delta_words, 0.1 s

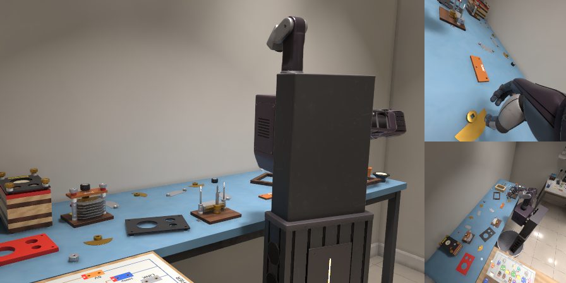R 417 388 1584, -1 100 -2, -96 -1 28, 25, tips 13 23 103, 19 60 105, 5 61 104, -8 34 55, -18 33 49. Base. Camera 455, 0 15 99, 100 -1 0

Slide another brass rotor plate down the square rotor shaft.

R right 11 down 11 away 4 tipaway 1 cw 2 open 12t500491501i500504501m500503501r500500501l500500501 B500500500
